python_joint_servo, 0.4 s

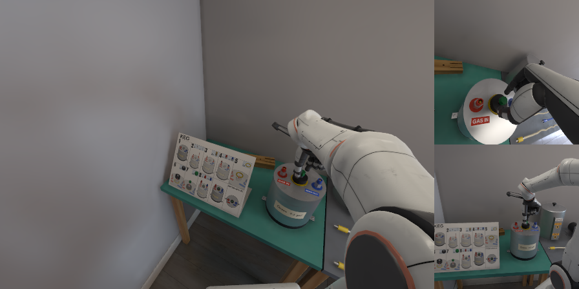R joints 17 -9 122 -49 52 50, 505 -213 272, 0 0 -100, 50 -86 0, 23, tips 22 35 177, 21 98 178, 9 61 97, -14 58 86, -31 56 78. Torso joints 467. Base. Camera 27 153 787, 79 -3 -61, -4 -100 0
arm.servo_j([0.294, -0.164, 2.126, -0.863, 0.906, 0.873])
arm.gripper.move(0.023)
arm.move_thumb(0.022, 0.035, 0.177)
arm.move_index(0.021, 0.098, 0.178)
arm.move_middle(0.009, 0.061, 0.097)
arm.move_ring(-0.014, 0.058, 0.086)
arm.move_little(-0.031, 0.056, 0.078)
torso.move(0.467)
base.move(0.000, 0.000, 0.000)

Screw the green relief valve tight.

arm.servo_j([0.289, -0.172, 2.133, -0.866, 0.910, 0.877])
arm.gripper.move(0.024)
arm.move_thumb(0.022, 0.034, 0.176)
arm.move_middle(0.009, 0.062, 0.103)
arm.move_ring(-0.014, 0.058, 0.090)
arm.move_little(-0.030, 0.056, 0.083)
